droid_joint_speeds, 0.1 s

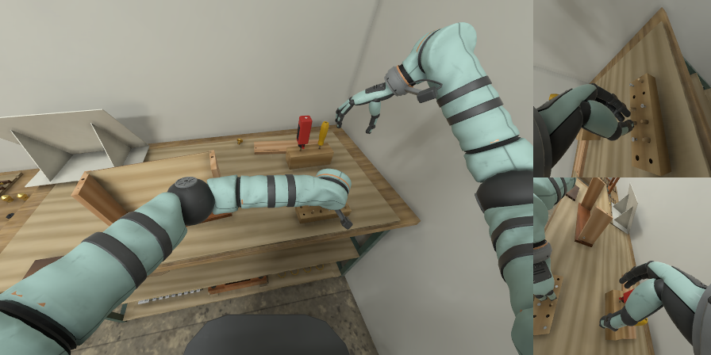R joints 68 51 -21 77 127 -115 7, 559 -238 313, 0 0 -100, 42 91 0, 62, tips 12 2 105, 18 76 105, 4 77 105. L joints 80 2 -73 75 60 -83 69, 462 -186 98, 16 16 -97, -72 70 0, 7, tips 13 -31 102, 18 -49 104, 3 -52 104. Torso joints 291. Base. Head 0 42. Camera 118 -2 580, 69 0 -73, 0 -100 0

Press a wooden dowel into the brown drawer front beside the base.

[0.00, 0.00, 0.00, 0.00, 0.00, 0.00, 0.00, 0.23, 0.000, 0.000, 0.000, 0.000, 0.000, 0.000, 0.000, 0.000, 0.000, -0.02, 0.00, -0.02, 0.00, -0.02, 0.02, 0.00, 0.82, -0.012, 0.054, 0.021, 0.001, -0.034, 0.014, 0.003, -0.016, 0.009, 0.000, 0.000, 0.000, 0.00, 0.00, 0.00]
